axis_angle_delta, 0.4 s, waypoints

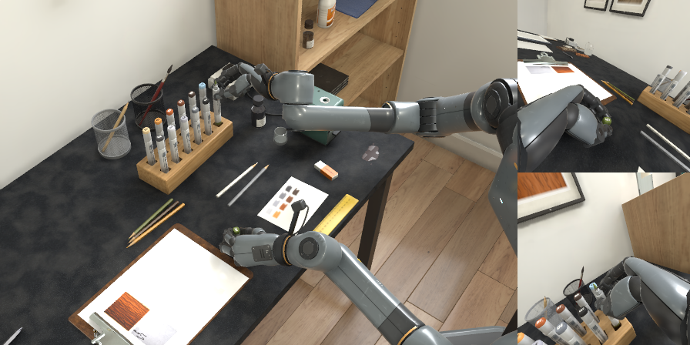R 625 -554 153, 85 -3 -53, -2 -100 3, 9, tips 16 33 123, 25 59 124, 6 58 124, -14 43 56. L 614 -217 22, 23 -79 -56, -96 -27 -1, 8, tips 17 -35 123, 25 -59 125, 6 -60 124, -14 -42 57. Camera 663 602 1075, -8 -69 -72, -99 12 0

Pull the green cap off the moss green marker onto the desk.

right position: 0.0 0.0 -0.8; rotation: -0.59 0.79 0.13 0.1; gripper: 0.0; thumb: 0.4 3.8 -1.9; index: -0.1 -1.7 -0.7; middle: 0.0 -2.1 -1.2; ring: 0.0 0.0 0.0
left position: 0.0 0.1 -0.5; rotation: 0.57 0.81 0.13 0.5; gripper: 0.0; thumb: 0.4 -3.4 -1.7; index: -0.2 2.2 -1.0; middle: 0.0 1.7 -0.9; ring: 0.0 0.0 0.0
